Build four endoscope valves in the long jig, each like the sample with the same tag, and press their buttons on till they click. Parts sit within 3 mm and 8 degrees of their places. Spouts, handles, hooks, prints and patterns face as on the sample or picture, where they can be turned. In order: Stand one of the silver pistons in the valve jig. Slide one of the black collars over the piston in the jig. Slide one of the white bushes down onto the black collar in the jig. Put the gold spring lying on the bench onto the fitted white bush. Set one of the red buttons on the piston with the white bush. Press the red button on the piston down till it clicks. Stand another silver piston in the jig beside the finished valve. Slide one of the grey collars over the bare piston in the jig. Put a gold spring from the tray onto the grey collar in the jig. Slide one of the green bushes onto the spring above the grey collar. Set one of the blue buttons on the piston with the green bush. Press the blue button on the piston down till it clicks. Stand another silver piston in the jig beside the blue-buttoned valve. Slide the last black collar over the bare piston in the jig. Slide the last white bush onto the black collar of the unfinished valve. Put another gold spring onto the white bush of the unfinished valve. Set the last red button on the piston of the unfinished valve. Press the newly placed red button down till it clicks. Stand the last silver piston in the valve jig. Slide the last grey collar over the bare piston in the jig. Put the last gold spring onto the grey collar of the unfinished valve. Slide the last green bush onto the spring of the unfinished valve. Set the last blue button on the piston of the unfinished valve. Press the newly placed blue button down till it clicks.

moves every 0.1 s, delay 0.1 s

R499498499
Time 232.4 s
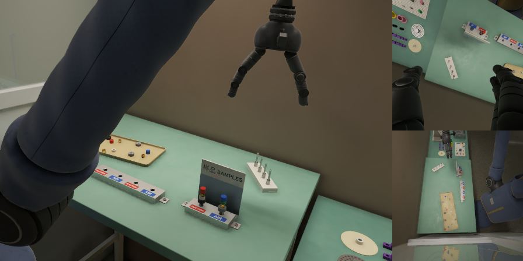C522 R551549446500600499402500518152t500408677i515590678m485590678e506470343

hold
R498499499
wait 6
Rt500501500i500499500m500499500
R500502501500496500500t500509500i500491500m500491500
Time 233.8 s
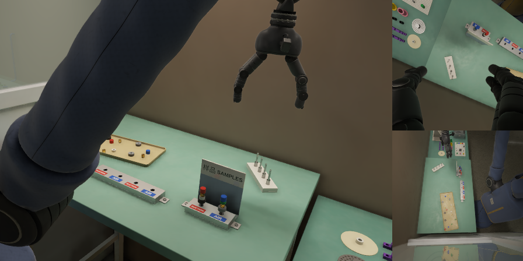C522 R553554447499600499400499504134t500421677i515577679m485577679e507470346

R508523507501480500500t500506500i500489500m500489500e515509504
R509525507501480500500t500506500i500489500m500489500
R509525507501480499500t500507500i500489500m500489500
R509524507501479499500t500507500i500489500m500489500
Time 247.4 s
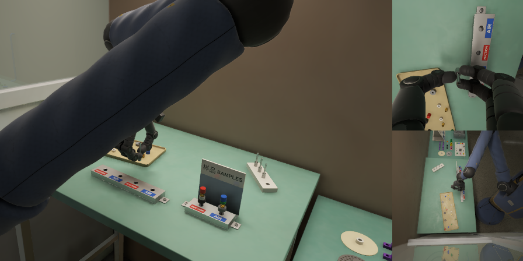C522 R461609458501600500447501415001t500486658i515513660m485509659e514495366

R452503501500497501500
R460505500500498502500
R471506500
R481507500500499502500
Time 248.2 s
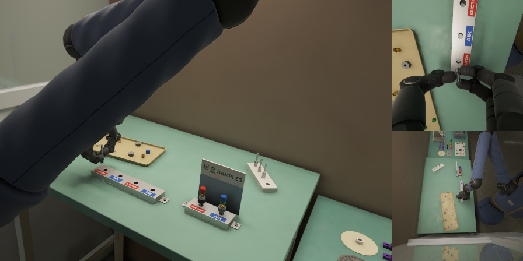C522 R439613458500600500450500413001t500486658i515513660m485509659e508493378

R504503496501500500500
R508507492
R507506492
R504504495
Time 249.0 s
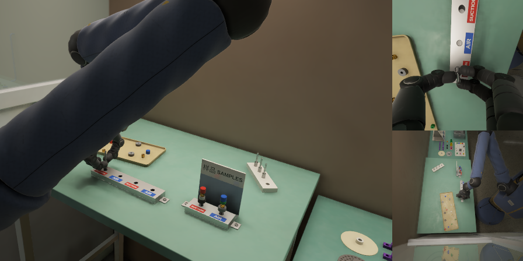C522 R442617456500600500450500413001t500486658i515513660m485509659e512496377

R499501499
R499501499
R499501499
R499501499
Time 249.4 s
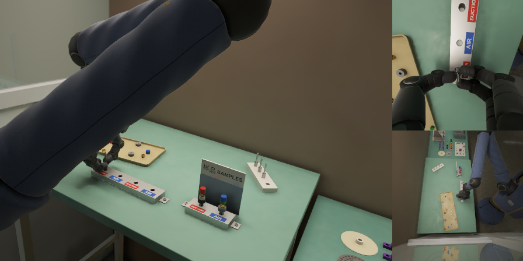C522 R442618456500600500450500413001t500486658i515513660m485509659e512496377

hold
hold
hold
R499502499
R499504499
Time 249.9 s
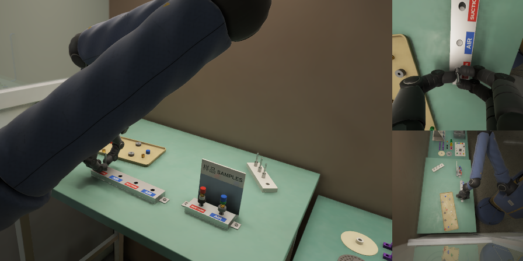C522 R442619456500600500450500413001t500486658i515513660m485509659e512497378

R499504499
R499503499
hold
hold
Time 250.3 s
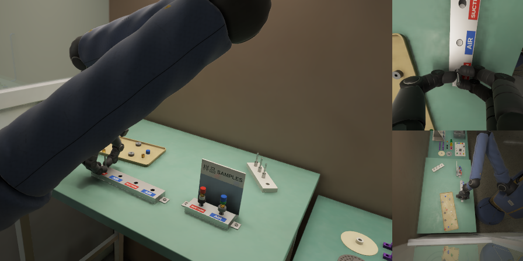C522 R442621456500600500450500413001t500486658i515513660m485509659e513498379

Rt500502500
R500500499t500501500i500499500
R500499499t500499500i500501500m500501500
R499497499t500497500i500502500m500503500
R499490498t500496500i500504500m500504500
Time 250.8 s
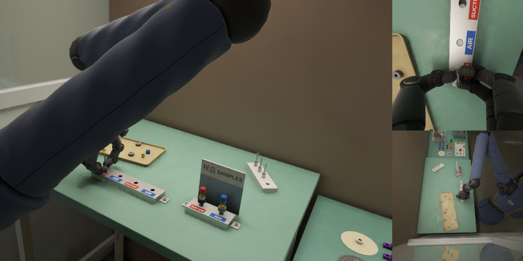C522 R442621456500600500450500413003t500486659i515513660m485509659e513497379

R499480499t500495500i500505500m500505500
R499469500t500491500i500509500m500512501
R497464504500497500500m500511501
R490473519500488500500
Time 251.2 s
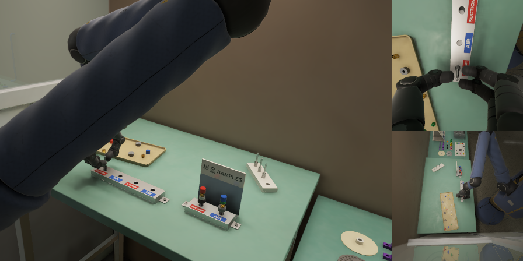C522 R442611456500600501451500413017t500478659i515520660m485517659e510492374

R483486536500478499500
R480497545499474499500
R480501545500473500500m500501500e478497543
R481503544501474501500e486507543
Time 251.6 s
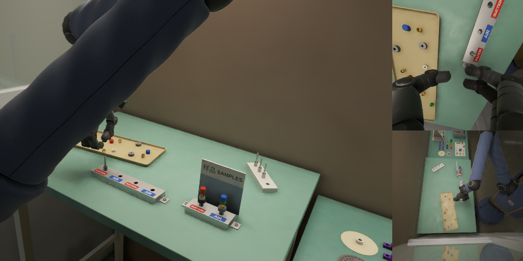C522 R434606473501600499482499402026t500475659i515523660m485523660e497486389

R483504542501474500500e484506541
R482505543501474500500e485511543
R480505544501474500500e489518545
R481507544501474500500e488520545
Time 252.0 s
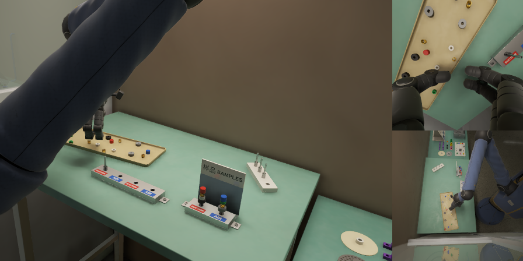C522 R425609492500600499522499402026t500475659i515523660m485523660e488490409

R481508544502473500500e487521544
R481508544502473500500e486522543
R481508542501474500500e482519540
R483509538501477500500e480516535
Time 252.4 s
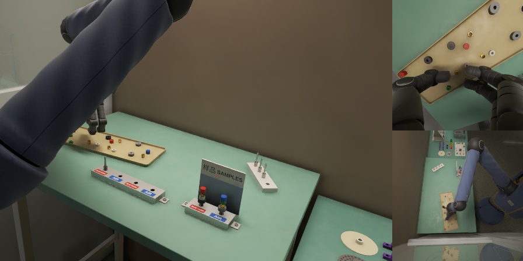C522 R416613512500600499559499419026t500475659i515523660m485523660e479497427

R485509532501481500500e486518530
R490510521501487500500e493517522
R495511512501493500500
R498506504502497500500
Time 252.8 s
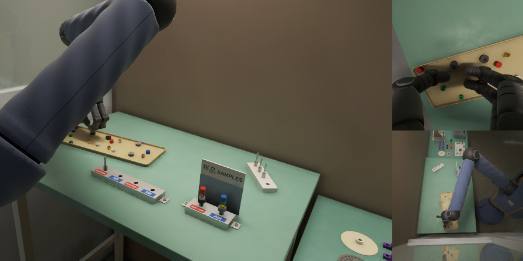C522 R411618525500600499578499437026t500475659i515523660m485523660e473502437

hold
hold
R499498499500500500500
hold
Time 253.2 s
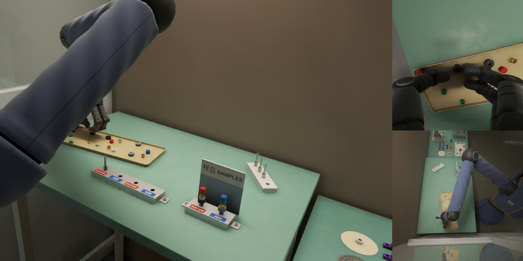C522 R410619525500600500579500438026t500475659i515523660m485523660e473502437

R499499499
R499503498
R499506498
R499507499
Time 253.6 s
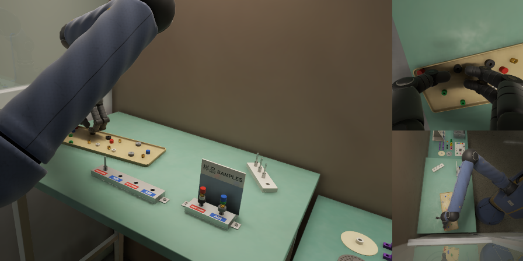C522 R410621525500600500579500438026t500475659i515523660m485523660e473503438

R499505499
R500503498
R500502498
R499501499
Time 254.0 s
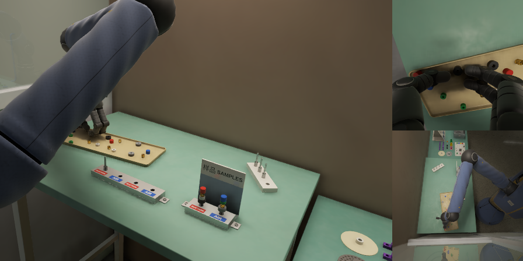C522 R410623525500600500579500438026t500475659i515523660m485523660e474504438

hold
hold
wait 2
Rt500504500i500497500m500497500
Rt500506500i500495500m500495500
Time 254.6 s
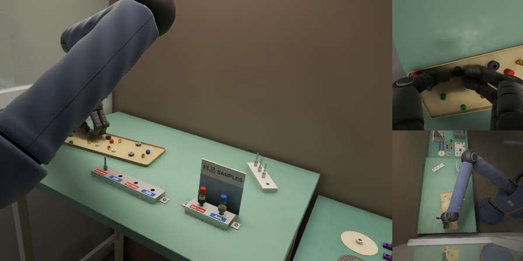C522 R410624525500600500579500438025t500475659i515523660m485523660e473504439

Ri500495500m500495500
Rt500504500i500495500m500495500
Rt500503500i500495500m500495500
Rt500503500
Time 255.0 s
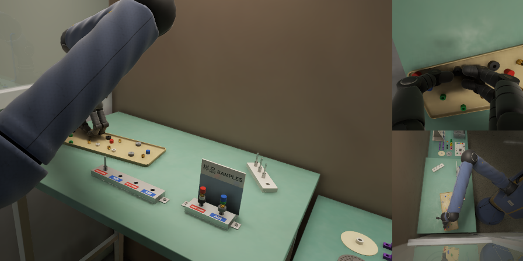C522 R410624525500600500579500438013t500481659i515517660m485517660e473504439

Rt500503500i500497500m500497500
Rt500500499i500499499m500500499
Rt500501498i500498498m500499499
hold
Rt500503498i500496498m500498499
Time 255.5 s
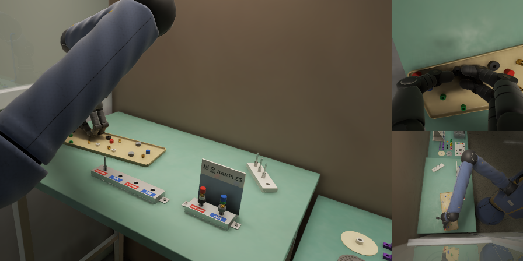C522 R410624525500600500579500438011t500481658i515516660m485515659e473504439

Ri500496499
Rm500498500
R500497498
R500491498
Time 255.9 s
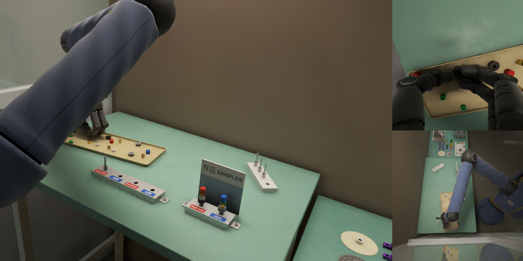C522 R410624525500600500579500438010t500482658i515516660m485513659e474504438

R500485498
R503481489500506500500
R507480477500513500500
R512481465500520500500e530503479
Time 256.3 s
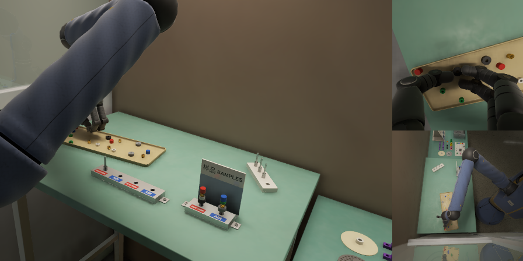C522 R412617520500600500572500431010t500482658i515516661m485512659e477501433

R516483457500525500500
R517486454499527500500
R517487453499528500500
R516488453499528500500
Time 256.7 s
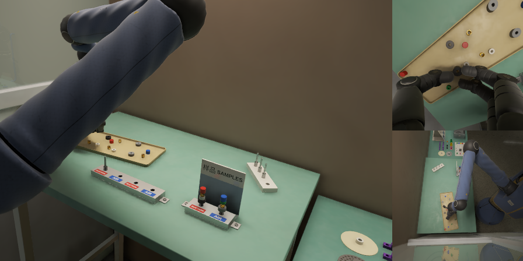C522 R420610501500600501539501408010t500482658i515516661m485512659e494504420

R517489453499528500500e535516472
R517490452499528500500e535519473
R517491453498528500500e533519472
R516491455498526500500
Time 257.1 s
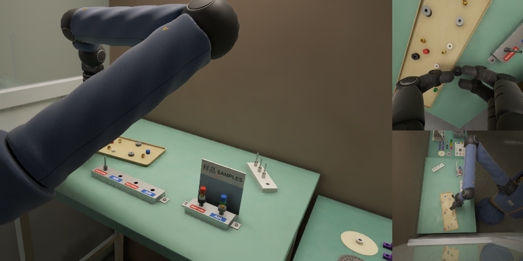C522 R429606481499600501497501400010t500482658i515516661m485512659e510511407

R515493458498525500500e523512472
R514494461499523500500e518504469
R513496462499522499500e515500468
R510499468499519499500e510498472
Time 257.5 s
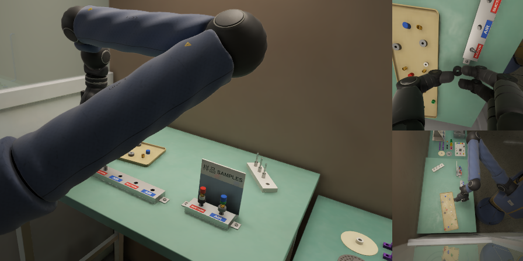C522 R436604464500600501462501408010t500482658i515516661m485512659e520514393

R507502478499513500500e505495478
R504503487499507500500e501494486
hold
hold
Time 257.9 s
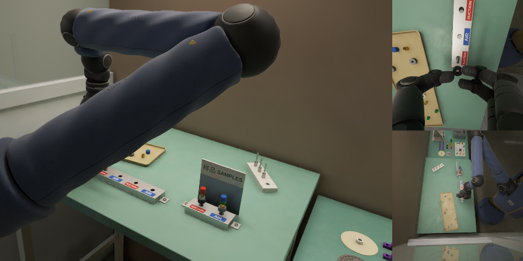C522 R438605458500600501450501413010t500482658i515516661m485512659e521512386

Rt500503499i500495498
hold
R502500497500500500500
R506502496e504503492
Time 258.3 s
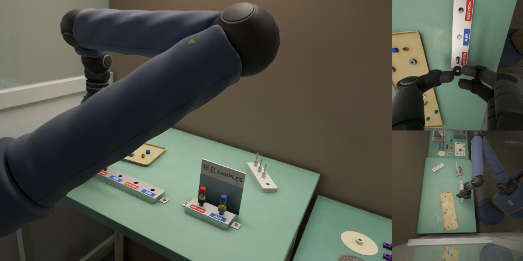C522 R439606457500600500450500413010t500482659i515516661m485512659e521512386

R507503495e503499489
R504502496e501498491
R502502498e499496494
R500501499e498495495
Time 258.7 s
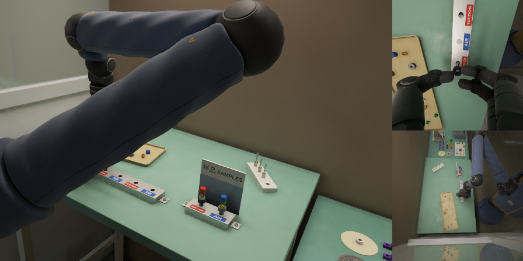C522 R441608456500600500450500413010t500482659i515516661m485512659e521510382

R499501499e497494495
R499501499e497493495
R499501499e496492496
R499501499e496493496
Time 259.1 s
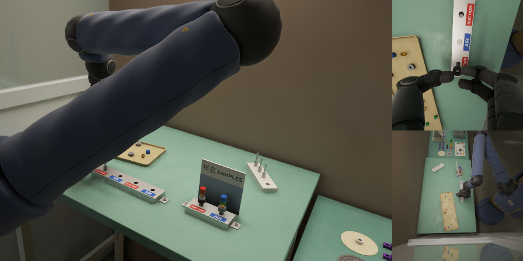C522 R441609457500600500450500413010t500482659i515516661m485512659e518505380

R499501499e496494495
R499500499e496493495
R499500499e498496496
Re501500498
